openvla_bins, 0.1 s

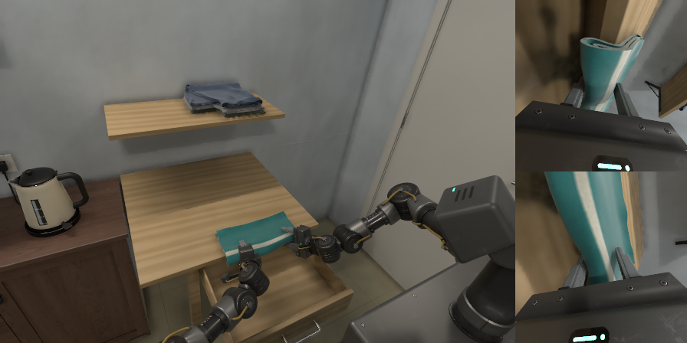R 110 259 1117, -63 -3 77, -14 -98 -15, 51. L -54 294 1040, -21 -15 97, -13 -98 -18, 50. Base. Camera 1623, 7 -84 -54

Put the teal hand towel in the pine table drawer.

129 127 125 128 128 128 95 129 127 126 128 128 128 92 128 128 128
